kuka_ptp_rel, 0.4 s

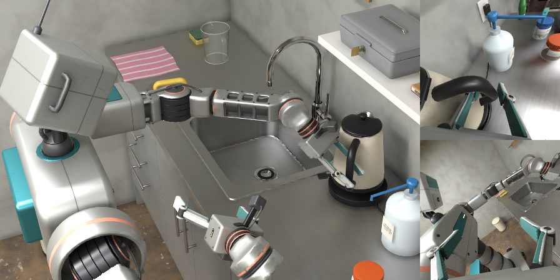R joints 23 48 28 129 -78 109 -30, 312 -265 383, 2 97 -24, 89 -12 -43, 144. L joints 87 0 -86 37 -100 52 -57, 830 -62 144, 49 -52 -70, -87 -33 -37, 41. Torso joints 339. Camera -64 -1321 1354, 28 77 -58, 92 -38 -5

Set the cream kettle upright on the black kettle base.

R: PTP_REL {A1 0.02, A2 0.00, A3 0.02, A4 0.05, A5 0.02, A6 -0.02, A7 0.06}
L: PTP_REL {A1 -1.64, A2 -0.82, A3 0.49, A4 -1.78, A5 0.69, A6 -0.99, A7 -1.14}
L: GRIP(32.4)
